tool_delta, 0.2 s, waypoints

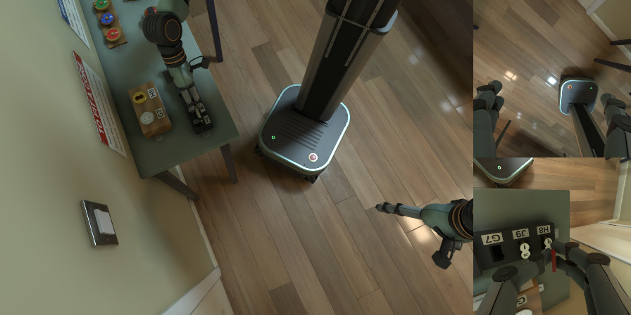R -163 761 381, 18 89 -41, 35 -45 -82, 0, tips 0 -6 144, 12 6 146, -12 6 146. L 353 643 27, 0 100 0, -87 0 49, 126, tips 0 75 145, 12 -74 147, -12 -74 147. Base. Camera 863, -5 96 27, 100 5 0

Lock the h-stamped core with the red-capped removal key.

R499497506500501499500t500527482i500476486m500474485 L500500500 B500500500
